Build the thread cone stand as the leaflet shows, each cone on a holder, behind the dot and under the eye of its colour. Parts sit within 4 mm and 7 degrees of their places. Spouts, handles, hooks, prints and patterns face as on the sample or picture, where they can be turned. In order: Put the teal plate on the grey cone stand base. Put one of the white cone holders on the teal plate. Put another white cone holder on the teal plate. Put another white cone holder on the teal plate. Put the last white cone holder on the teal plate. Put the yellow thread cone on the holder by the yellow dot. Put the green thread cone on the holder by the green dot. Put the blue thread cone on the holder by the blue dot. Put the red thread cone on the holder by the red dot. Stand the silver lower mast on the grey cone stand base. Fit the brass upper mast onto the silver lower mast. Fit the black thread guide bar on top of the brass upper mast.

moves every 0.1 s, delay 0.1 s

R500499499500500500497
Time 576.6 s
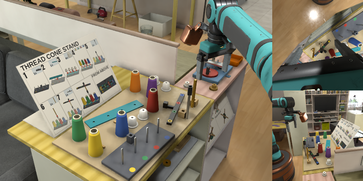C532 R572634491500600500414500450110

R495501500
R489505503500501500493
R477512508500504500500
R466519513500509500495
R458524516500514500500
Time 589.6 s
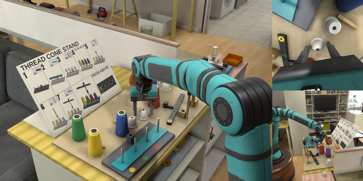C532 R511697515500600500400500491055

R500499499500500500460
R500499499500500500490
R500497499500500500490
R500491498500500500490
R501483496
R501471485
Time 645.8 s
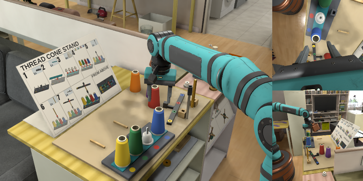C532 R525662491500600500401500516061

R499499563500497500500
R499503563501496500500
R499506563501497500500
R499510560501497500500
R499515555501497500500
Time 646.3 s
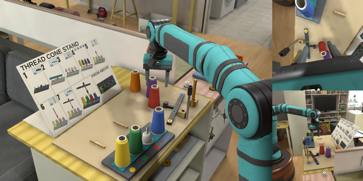C532 R525662519500600500401500511065

R500518542
R499518525
R499514511
hold
R500502500500500500500
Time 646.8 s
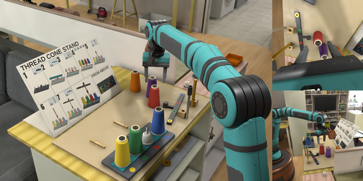C532 R524669537500600500400500508065

hold
hold
hold
R500504498
R500511498
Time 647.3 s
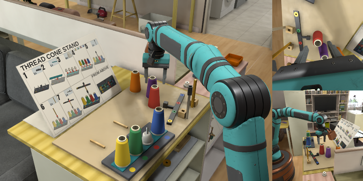C532 R524670537500600500400500508065

R500521499
R500527499
R500526499
R500520498
R499510499
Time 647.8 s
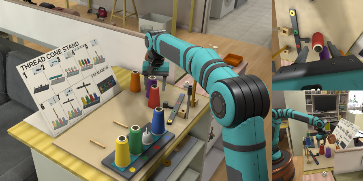C532 R524680537500600500400500508065

R499504499
hold
R500498499500500500471
hold
hold
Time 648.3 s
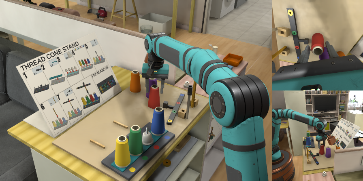C532 R524682537500600500400500508043

hold
R500497499
R500491499501500500492
R500481498
R499465494
R498452488500500500500
R497445478
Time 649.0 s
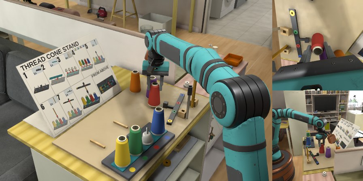C532 R524677537500600500400500508041

R495445469
R494450458
R492456451
R492464445
R491470441
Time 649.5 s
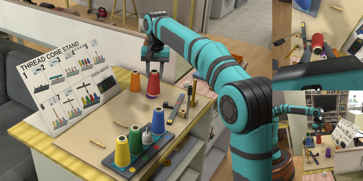C532 R522655523500600500400500508041

R491476439
R491480437
R490484436
R490489436
R491498437
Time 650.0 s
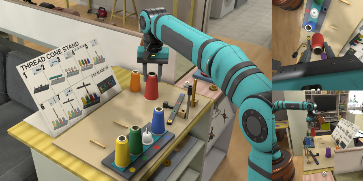C532 R518645496500600501400500508041

R492509441
R494522453
R495531467
R497531482
R499524492
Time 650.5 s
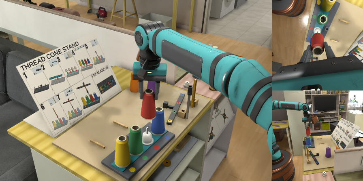C532 R515650473500600501400500508041

R500513497
hold
hold
hold
R501505500
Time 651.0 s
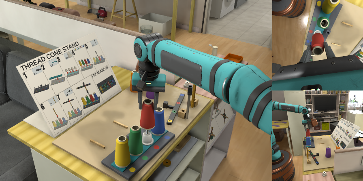C532 R514657471500600500400500508041

R501513499
R501524499
R500530499
R500533499
R500533499
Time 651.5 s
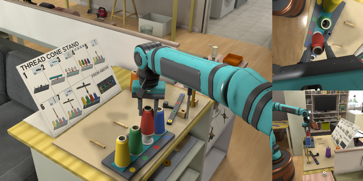C532 R514666471500600500400500508041

R501526499
R501517500
R501508499
hold
hold
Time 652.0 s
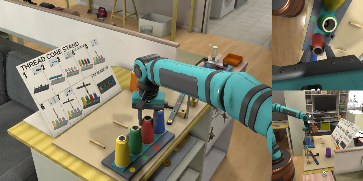C532 R515676471500600500400500508041

hold
R500499499499500500516
hold
hold
hold
R501495500
